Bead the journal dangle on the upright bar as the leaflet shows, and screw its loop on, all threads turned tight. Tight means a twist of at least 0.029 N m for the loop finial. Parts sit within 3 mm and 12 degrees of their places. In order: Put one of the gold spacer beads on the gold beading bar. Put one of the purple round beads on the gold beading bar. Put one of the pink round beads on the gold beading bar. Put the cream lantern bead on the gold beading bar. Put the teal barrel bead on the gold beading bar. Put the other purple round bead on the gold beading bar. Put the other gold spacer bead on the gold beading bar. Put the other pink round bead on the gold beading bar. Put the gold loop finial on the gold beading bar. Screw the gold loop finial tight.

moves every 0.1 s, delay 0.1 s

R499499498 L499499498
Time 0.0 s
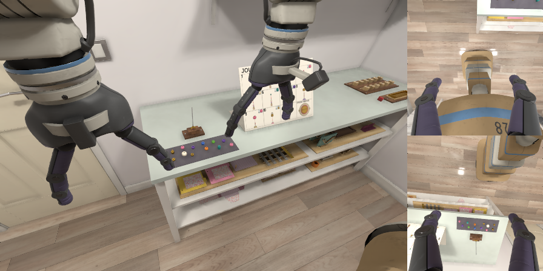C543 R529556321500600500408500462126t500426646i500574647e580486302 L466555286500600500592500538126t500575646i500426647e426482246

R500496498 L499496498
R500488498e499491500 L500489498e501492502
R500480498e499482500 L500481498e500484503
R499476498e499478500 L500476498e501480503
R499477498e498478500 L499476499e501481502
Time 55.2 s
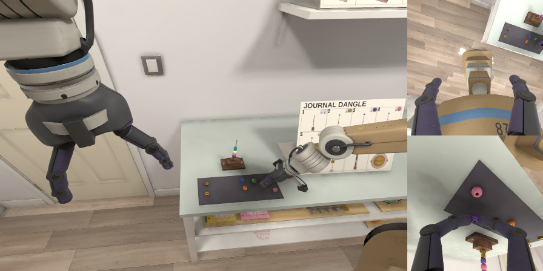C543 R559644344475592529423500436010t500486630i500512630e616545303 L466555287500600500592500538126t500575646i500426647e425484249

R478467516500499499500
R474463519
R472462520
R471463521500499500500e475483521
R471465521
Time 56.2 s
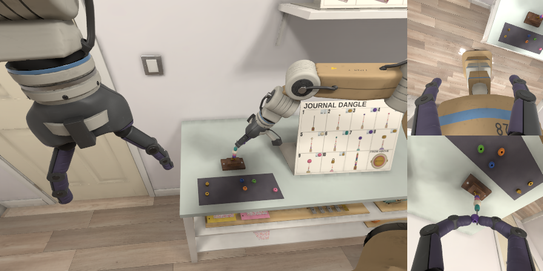C543 R534612365475592529425500434010t500486630i500512630e596532319 L466556287500600500592500538126t500575646i500426647e425484248

R491495505
R496497502
R498498500
hold
hold
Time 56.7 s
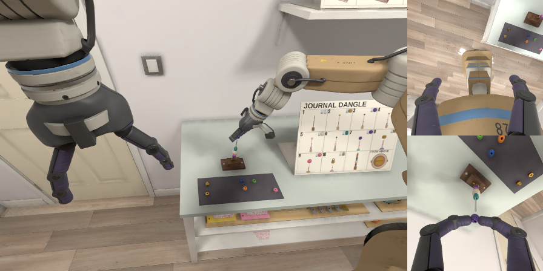C543 R531610368475592529425500434010t500486630i500512630e593531320 L466556287500600500592500538126t500575646i500426647e425484248

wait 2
R500500497500499499500
R499501497
R499502498
R499503498
R500504498
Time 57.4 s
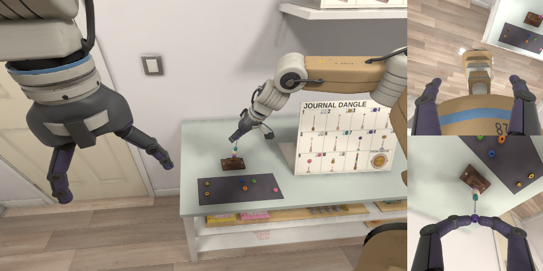C543 R531612367475593528426500433010t500486630i500512630e593532321 L466556287500600500592500538126t500575646i500426647e425484248

R500504498
R500506499
R499510499
R499516498
R500519498
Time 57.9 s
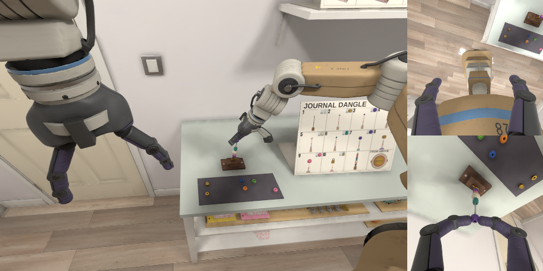C543 R531617367475593528426500433010t500486630i500512630e592535321 L466556287500600500592500538126t500575646i500426647e425484248

R500515498e496506502
R500509499t500502499i500496498
R499503499t500501500i500499500
R499500498t500499500i500501500
Rt500497500i500503500
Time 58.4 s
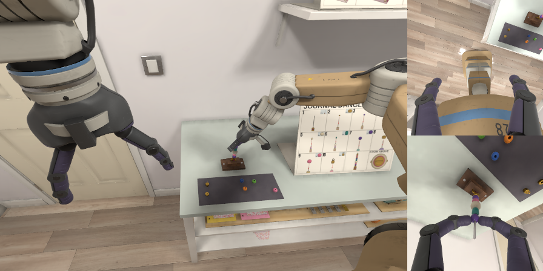C543 R531623367475593528426500433010t500486630i500513631e591537322 L466556287500600500592500538126t500575646i500426647e425484249

Rt500494500i500505500
Rt500494501i500507500
Rt500497500i500505500
hold
hold
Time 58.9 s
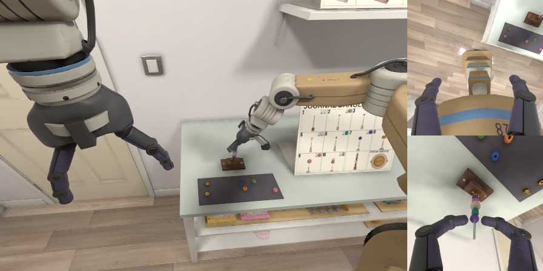C543 R531623367475593528426500433023t500480630i500519631e591537322 L466556287500600500592500538126t500575646i500426647e425484249

R502498496t500501500i500499500
R504497492
R505496487
R502497481499501500500
R490499475
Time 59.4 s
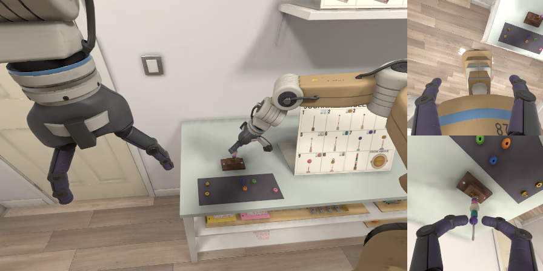C543 R532623363475593528425500433021t500481630i500519631e595537320 L466556287500600500592500538126t500575646i500426647e425484249

R478502471
R470506467
R467509465500501500500e472505511
R467513466e468507512
R467516468e464510511
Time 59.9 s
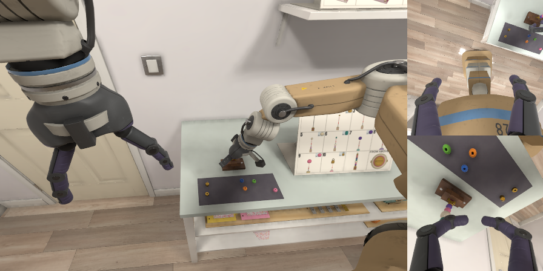C543 R519626348476593528424500435021t500481630i500518631e583539325 L466556287500600500592500538126t500575646i500426647e425484248

R468520469e461514508
R470523470500501500500
R475525475
R482524481
R490519488
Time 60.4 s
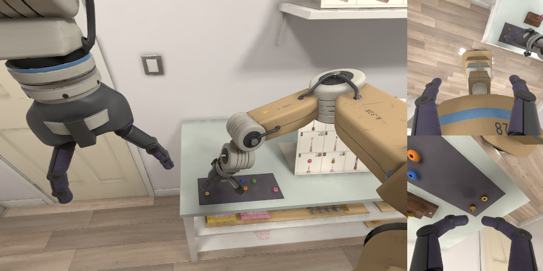C543 R504638334476593528424500436021t500481630i500518631e565548328 L466555287500600500592500538126t500575646i500426647e426484248

R495514493
R497509496
R498504498500501500500
hold
R500499499
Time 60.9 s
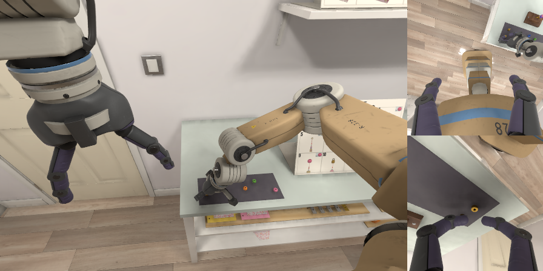C543 R501645332477593528423500436021t500481630i500518631e563552327 L466555287500600500592500538126t500575646i500426647e426484248

hold
hold
hold
R500503499
R500508499501499501500
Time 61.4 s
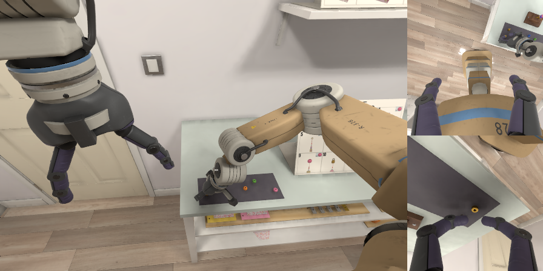C543 R502645332476593528423500436021t500481630i500518631e563553327 L466555287500600500592500538126t500575646i500426647e426484248

R500510499
R500509499t500505500i500495500
R500506499
R499503499i500495500
Rt500503500i500495500
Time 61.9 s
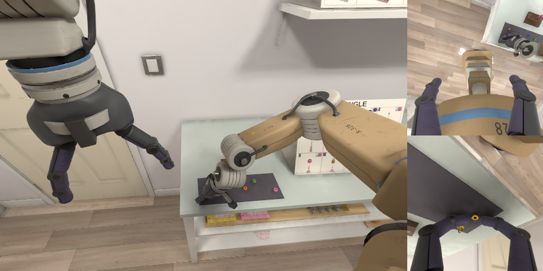C543 R502650332476593529424500436013t500485630i500515631e564556327 L466555287500600500592500538126t500575646i500426647e426484248

Rt500503500i500495500
Rt500503500i500495500
Rt500499499i500498499
Rt500501498i500496497
hold
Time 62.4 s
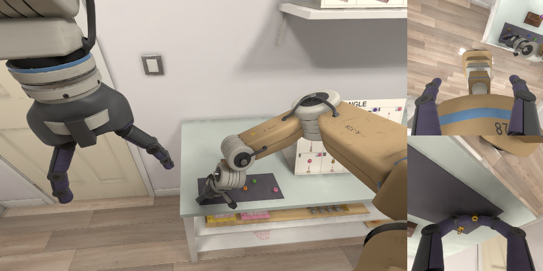C543 R502650332475593529424500436009t500486630i500511631e564556327 L466555287500600500592500538126t500575646i500426647e426484249

Rt500504498i500495497
hold
hold
R500499498500501499500t500503499i500496498
R500497498
R500493499
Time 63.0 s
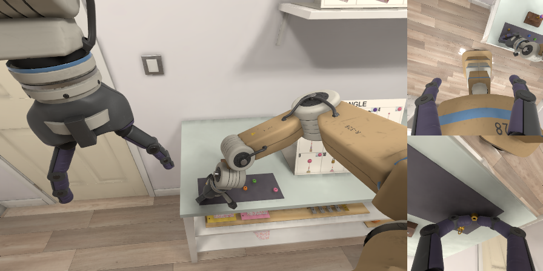C543 R502650332476593529423500436008t500486630i500511630e563556327 L466555287500600500592500538126t500575646i500426647e426484248

R500487500
R502482502i500496499e503486503
R506476507t500502499i500498499e509480504
R512470514500499500500
R517466520i500497499
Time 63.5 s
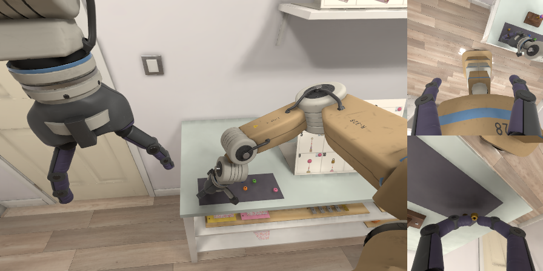C543 R504642334476593529423500436007t500487630i500511630e568548328 L466555287500600500592500538126t500575646i500426647e426484248

R521462525
R523461528t500502499
R524463529500499499500t500503499i500496498
R525464531i500495498
R526467532500499500500
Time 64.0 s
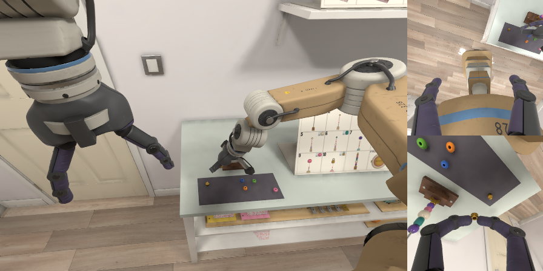C543 R516622349476593529424500435007t500487630i500511631e584536325 L466555287500600500592500538126t500575646i500426647e425484248

R526471531i500496498e521484491
R524476529t500502499
R519483523
R514490516500499499500
R508494510i500497498
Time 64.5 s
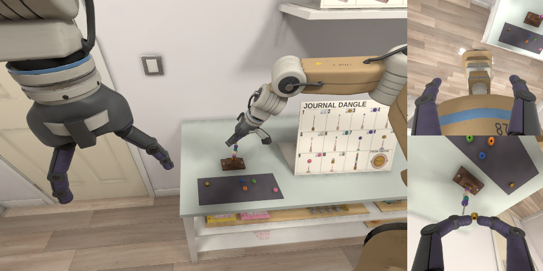C543 R529611364475593528425500434007t500487630i500510631e592531321 L466556287500600500592500538126t500575646i500426647e425484248

R505497506
hold
R501499499
hold
hold
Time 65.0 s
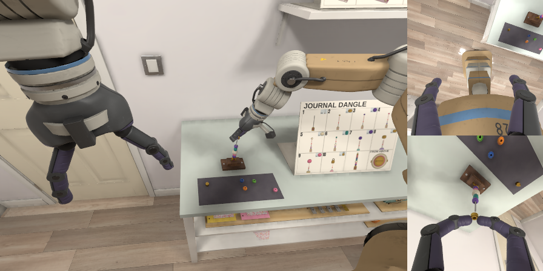C543 R531610367475593528425500433007t500487630i500510631e593531320 L466556287500600500592500538126t500575646i500426647e425484248

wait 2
R498500499
R497501499
R498503499
R499503498
R500504498
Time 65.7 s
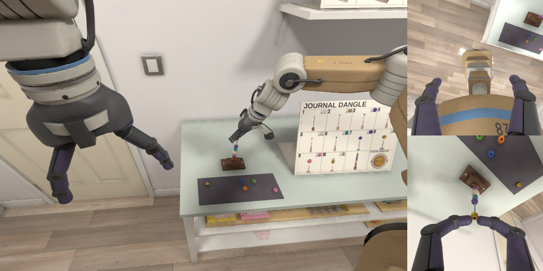C543 R530612367475593528425500433007t500487630i500510631e592531321 L466556287500600500592500538126t500575646i500426647e425484248

R500505498
R500509499
R499512499501500501500
R499511499
R500508498i500498499
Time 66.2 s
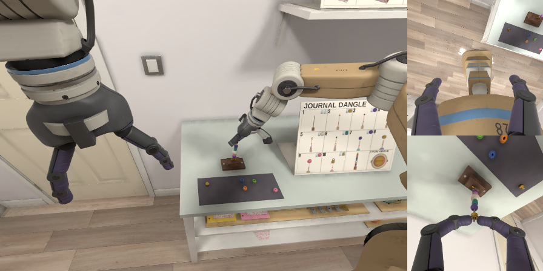C543 R530617367475593528425500433007t500487630i500510631e592535321 L466556287500600500592500538126t500575646i500426647e425484248

R500504498t500501500i500499500
R499502498t500499500i500501500
Rt500496500i500503500
Rt500494500i500506500
Rt500493500i500508500
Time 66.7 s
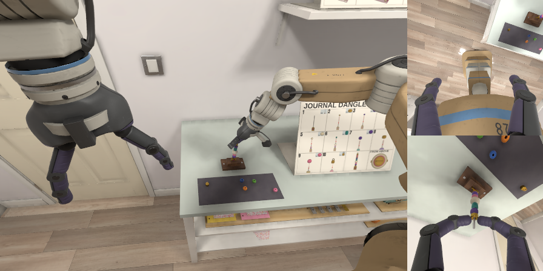C543 R530619367475592528425500433013t500484630i500513631e592536321 L466556287500600500592500538126t500575646i500426647e425484248

Rt500497500
hold
Ri500501500
R500498498i500501500
R502497496500500499500
R505497493
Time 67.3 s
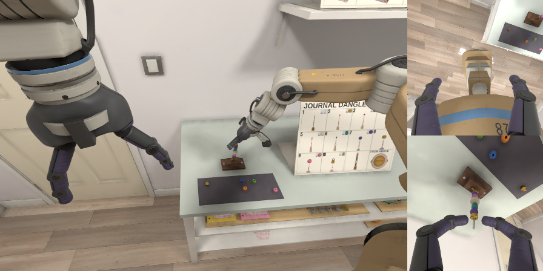C543 R531619367475593528425500433022t500480630i500519631e592535321 L466556287500600500592500538126t500575646i500426647e425484248

R509498488
R514500485
R520505480499501500500
R525512476
R529516474500501500500
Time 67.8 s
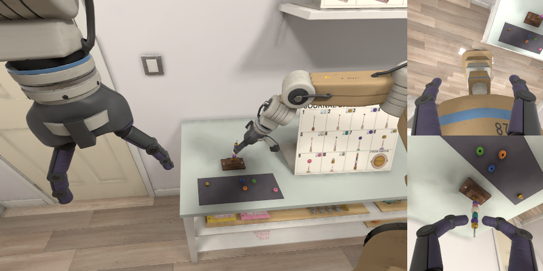C543 R538621359476593528425500434022t500480630i500519631e602537316 L466556287500600500592500538126t500575646i500426647e425484248

R531518473
R532521471
R532522471500501500500
R532522472
R531522473
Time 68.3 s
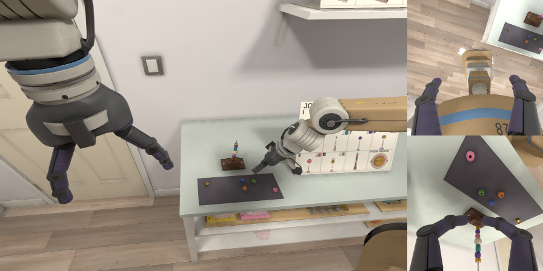C543 R555633345476593529424500435022t500480630i500519631e617543302 L466556287500600500592500538126t500575646i500426647e425484249

R526521477
R521519481500501500500
R515515486
R509511491
R504507495
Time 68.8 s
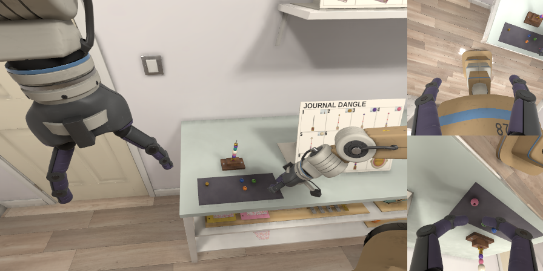C543 R566643335476593529423500436022t500480630i500519631e623545294 L466556287500600500592500538126t500575646i500426647e424484249

R502503497
R500500499
hold
hold
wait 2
R499503499
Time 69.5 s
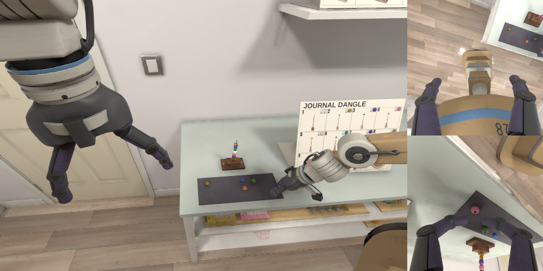C543 R567645335476593529423500436022t500480630i500519631e623545294 L466556287500600500592500538126t500575646i500426647e425484249

R499508499
R499511498
R499510498t500505500i500495500
R500506499
R499502499i500495500
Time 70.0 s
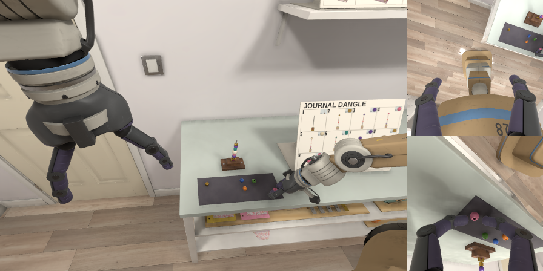C543 R567650335476593529423500436018t500483630i500518631e621547296 L466556287500600500592500538126t500575646i500426647e425484249

Rt500503500i500495500
R500499499t500503500i500495500
R500499499t500499499i500499499
Rt500500498i500496497
Rt500501498i500495497
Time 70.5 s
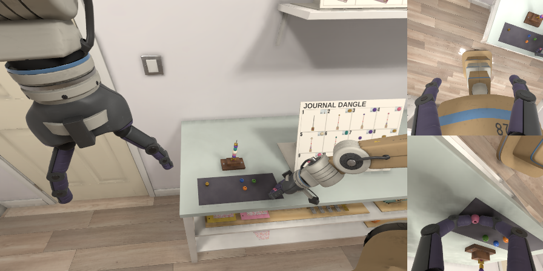C543 R567651335476593529423500436012t500485630i500514631e621547296 L466556287500600500592500538126t500575646i500426647e425484249

Rt500503498i500494497
Rt500503499i500496498
R499494499
R499490499i500496499
R497485501t500503499
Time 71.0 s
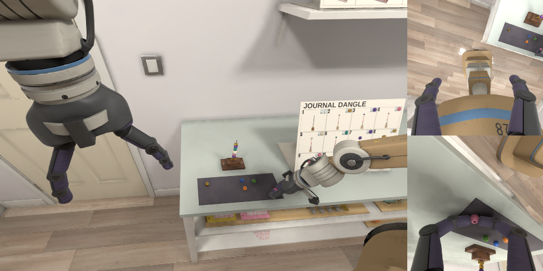C543 R567650335476593529423500436010t500485629i500512630e621547295 L466556287500600500592500538126t500575646i500426647e425484249

R493480505
R486475511
R478470517500499500500
R472467523t500503499i500495498
R468465526
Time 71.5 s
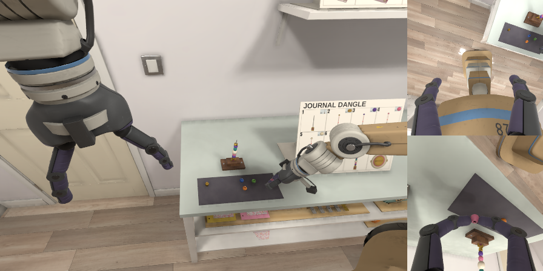C543 R560638341476593529424500435010t500486630i500512631e618544300 L466556287500600500592500538126t500575646i500426647e425484249

R467464527e474487530
R467464527500499500500
R467465528
R466466527500499500500
R469471524
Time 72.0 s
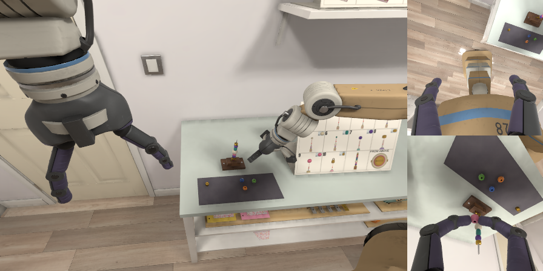C543 R543619356475593528424500435010t500486630i500512631e604537314 L466555287500600500592500538126t500575646i500426647e425484248

R472476522
R479484516501499499500
R485490511
R492495506
R496498502
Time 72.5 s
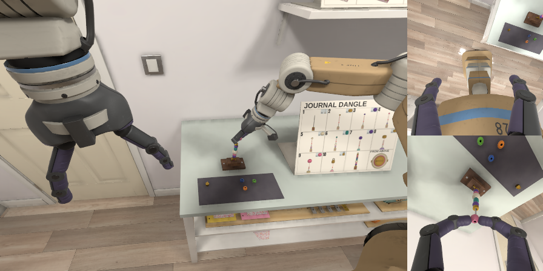C543 R532610366475593528425500433010t500486630i500512631e594533320 L466555287500600500592500538126t500575646i500426647e425484248

R497498500
hold
hold
hold
hold
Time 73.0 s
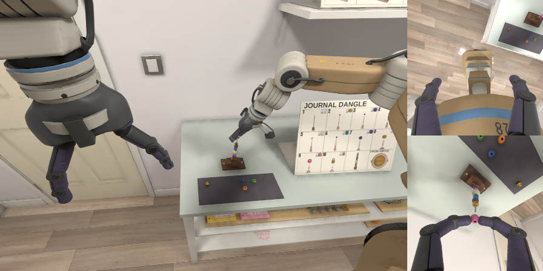C543 R531610367475593528425501434010t500486630i500512631e593533321 L466555287500600500592500538126t500575646i500426647e425484248

R500500498500500501500i500494497
R499501498
R499501498
R499502499
R499503499
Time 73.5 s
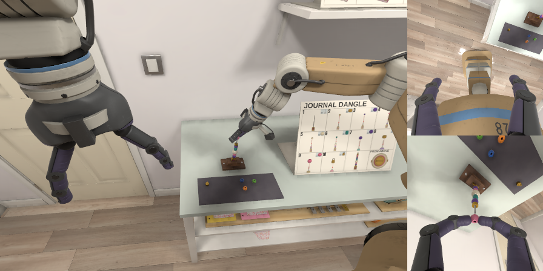C543 R531612367475592528425500434010t500486630i500512631e593534321 L466555287500600500592500538126t500575646i500426647e425484248

R499504498
R500507498
R500509498
R500508498500500500500
R499506498t500502499i500496498
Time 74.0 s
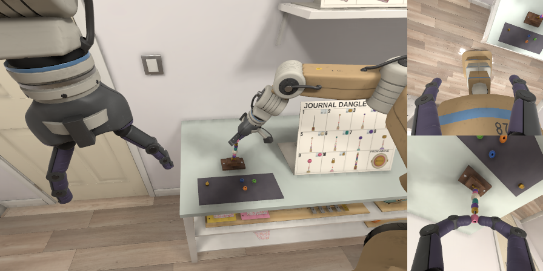C543 R531616367475593528425500434010t500486630i500512631e593536321 L466555287500600500592500538126t500575646i500426647e425484248

R499503498t500501499i500499499
R499500499t500499500i500501500
R500499499500500500500t500497500i500503500
Rt500495501i500505500
Rt500494501i500507500
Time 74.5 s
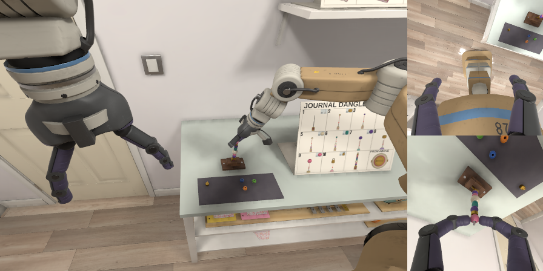C543 R531617367475593528425500433015t500483630i500515631e593537321 L466555287500600500592500538126t500575646i500426647e425484248

Rt500497500i500505500
hold
hold
R502498496t500501500i500499500e499497500
R505497492500499499500
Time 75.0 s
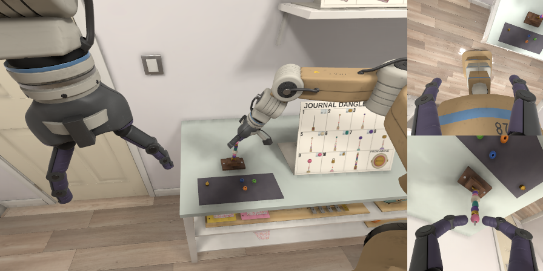C543 R531618367475593528425500434023t500480630i500519631e593537321 L466556287500600500592500538126t500575646i500426647e425484248

R508495488499492498500t500501500
R509495483498484497500
R501492476497475496500
R489489471496468495500
R475491471497465493500
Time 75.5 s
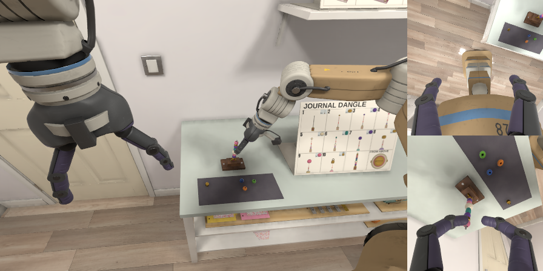C543 R531615356473595515453500412021t500481630i500518631e595534320 L466556287500600500592500538126t500575646i500426647e425484249

R465496474497464493500
R460504476498463492500e452490516
R460511479499464492500
R463517483501465493500
R467524485502465493500
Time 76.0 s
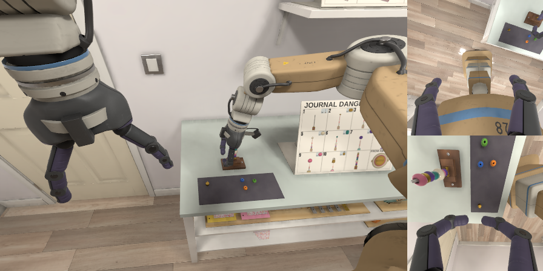C543 R513618345483598497517500402021t500481630i500518631e571530327 L466555287500600500592500538126t500575646i500426647e426483248

R473533487503464493500
R479536490504465494500
R486535493504466495500
R492531496505467495500
R496522498505474497500
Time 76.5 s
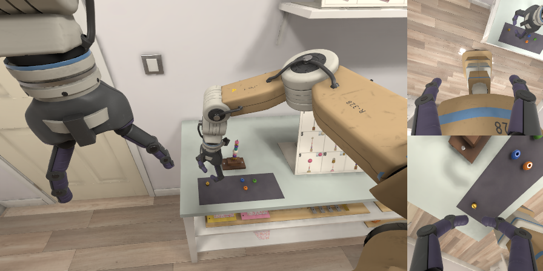C543 R503637341498600496574499432021t500481630i500518631e548538327 L466555287500600500592500538126t500575646i500426647e426483248

R499515498504481498500
R500508499503488499500
R499504499502493500500
hold
hold
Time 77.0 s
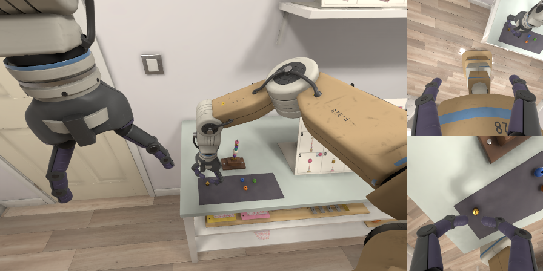C543 R503642341500600500586500450021t500481630i500518631e544540326 L466555287500600500592500538126t500575646i500426647e426483248

hold
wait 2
R501502498
R502507498
R502512498
R501514499
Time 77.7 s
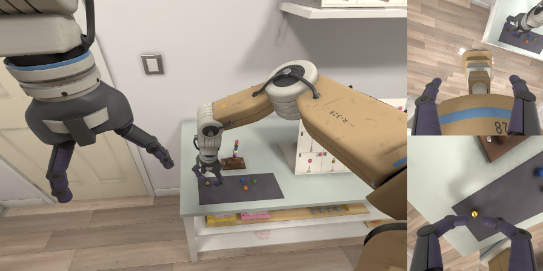C543 R503646341500600500586500449021t500481630i500518631e544542326 L466555287500600500592500538126t500575646i500426647e426483248

R500512499
R500508499t500505500i500495500
R500504499
R499502498i500495500
Rt500503500i500495500
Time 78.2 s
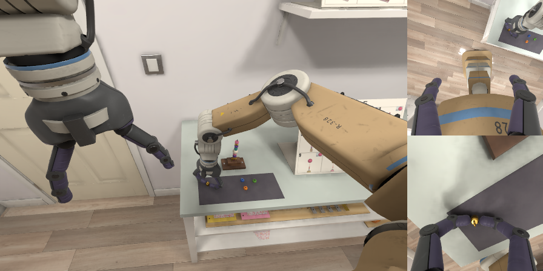C543 R503651341500600500586500449012t500485630i500514631e543546326 L466555287500600500592500538126t500575646i500426647e426483248

Rt500503500i500495500
Rt500499499i500499499
R500499499t500500498i500496497
Rt500502497i500494496
Ri500495497
Rt500504499i500495498
